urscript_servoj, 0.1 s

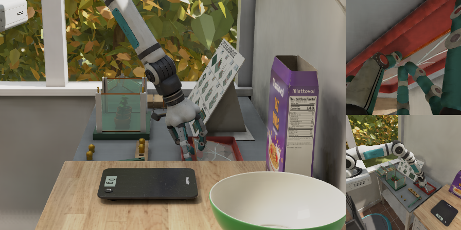R joints 14 75 71 41 13 -58, 760 -135 38, 42 5 -90, 90 9 43, 8, tips 0 -17 151, 101 -33 139, 6 8 147, -7 7 146, -93 -30 143. Torso joints 912. Base. Camera 809 -1714 594, -7 96 -28, 100 8 1
servoj([0.2440, 1.3173, 1.2314, 0.7173, 0.2293, -1.0158])
rq_move(242)
set_thumb([0.000, -0.017, 0.151])
set_index([0.101, -0.033, 0.139])
set_middle([0.006, 0.008, 0.147])
set_ring([-0.007, 0.007, 0.146])
set_little([-0.093, -0.030, 0.143])
set_torso([0.912])
set_base([0.000, 0.000, 0.0000])

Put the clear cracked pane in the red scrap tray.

servoj([0.2423, 1.3213, 1.2261, 0.6774, 0.2329, -0.9759])
rq_move(230)
set_thumb([0.000, -0.020, 0.147])
set_index([0.108, -0.035, 0.133])
set_middle([0.012, 0.016, 0.146])
set_ring([-0.012, 0.015, 0.146])
set_little([-0.108, -0.035, 0.133])
